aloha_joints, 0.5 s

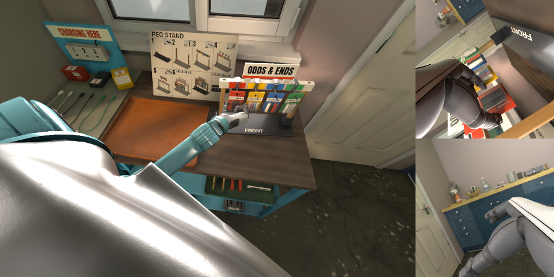R joints -53 13 28 109 40 23 62, 232 -493 100, 93 16 -34, 25 -93 25, 96, tips 15 -12 123, 21 106 124, 4 106 125. L joints 0 12 -12 112 -19 -25 -55, 538 243 157, 82 55 -16, -56 83 0, 35, tips 15 -12 124, 15 -81 126, 6 -43 74. Torso joints 358. Base. Head 38 55. Camera 108 44 603, 45 35 -82, 62 -79 0
[0.005, 0.207, -0.214, 1.960, -0.340, -0.443, -0.955, 0.36, 0.015, -0.012, 0.124, 0.015, -0.081, 0.126, 0.006, -0.043, 0.074, -0.929, 0.226, 0.487, 1.905, 0.695, 0.397, 1.079, 1.00, 0.015, -0.012, 0.123, 0.021, 0.106, 0.124, 0.004, 0.106, 0.125, 0.358, 0.000, 0.000, 0.000, 0.664, 0.968]

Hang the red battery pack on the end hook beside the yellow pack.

[-0.023, 0.222, -0.267, 2.019, -0.371, -0.491, -0.999, 0.42, 0.015, -0.008, 0.124, 0.015, -0.084, 0.126, 0.006, -0.043, 0.074, -0.929, 0.226, 0.487, 1.905, 0.695, 0.396, 1.078, 1.00, 0.015, -0.012, 0.123, 0.021, 0.106, 0.124, 0.004, 0.106, 0.125, 0.358, 0.000, 0.000, 0.000, 0.662, 0.967]
